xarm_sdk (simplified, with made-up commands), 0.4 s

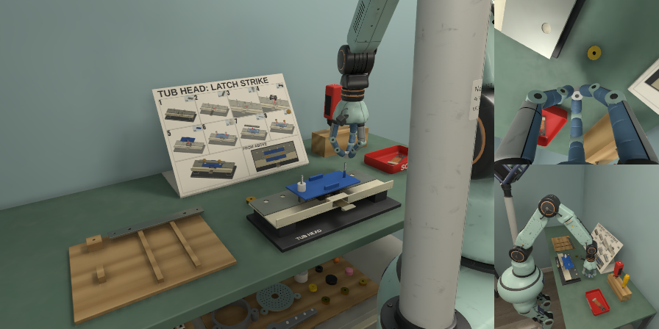R 422 -166 73, 1 0 -100, 100 1 1, 12, tips 0 -14 146, 13 7 146, -13 7 146. Base. Camera -234 500 422, 82 -43 -39, -48 -88 -4
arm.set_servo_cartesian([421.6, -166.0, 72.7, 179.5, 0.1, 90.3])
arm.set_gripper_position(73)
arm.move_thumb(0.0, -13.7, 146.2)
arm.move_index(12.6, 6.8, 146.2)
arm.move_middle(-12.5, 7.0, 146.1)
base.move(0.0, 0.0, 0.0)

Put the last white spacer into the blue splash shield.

arm.set_servo_cartesian([398.8, -141.9, 148.8, 179.7, 0.0, 90.3])
arm.set_gripper_position(0)
arm.move_thumb(0.0, -6.3, 142.8)
arm.move_index(1.5, 0.8, 140.1)
arm.move_middle(-1.4, 0.8, 140.1)
